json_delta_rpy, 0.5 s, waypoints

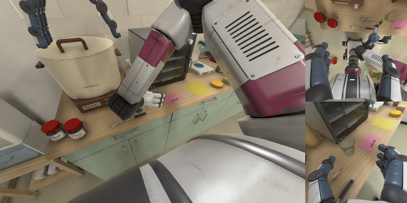R 505 -201 123, 55 -67 -50, -77 -64 0, 104, tips 0 -62 145, 23 60 146, 0 60 146, -23 60 146. L 460 -5 417, 0 0 -100, 0 -100 0, 126, tips 0 76 145, 23 -74 147, 0 -74 147, -23 -74 147. Camera 140 -35 468, 65 -30 -70, -42 -91 0

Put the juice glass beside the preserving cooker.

{"right": {"position": {"x": 42.0, "y": -18.0, "z": -5.0}, "rotation": {"roll": -0.1, "pitch": 0.0, "yaw": 4.9}, "grip": 0.73, "thumb": {"thumb_x": 0.0, "thumb_y": 6.0, "thumb_z": 0.0}, "index": {"index_x": 0.0, "index_y": -5.0, "index_z": 0.0}, "middle": {"middle_x": 0.0, "middle_y": -5.0, "middle_z": 0.0}, "ring": {"ring_x": 0.0, "ring_y": -5.0, "ring_z": 0.0}}, "left": {"position": {"x": 0.1, "y": 0.0, "z": 0.0}}}
